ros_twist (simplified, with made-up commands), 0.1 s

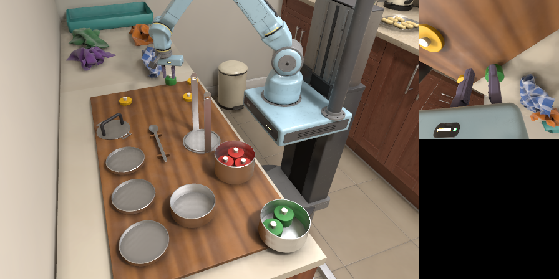R 491 -238 926, 0 0 -100, 87 -50 0, 27. Base. Camera 730 971 1544, -27 -74 -62, -94 34 0

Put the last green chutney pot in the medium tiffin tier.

twist: {linear: {x: -0.058, y: -0.183, z: 0.000}, angular: {x: 0.00, y: 0.00, z: 0.00}}
gripper: {position: 0.027}
cmd_vel: {linear: {x: 0.000, y: 0.000}, angular: {z: 0.00}}
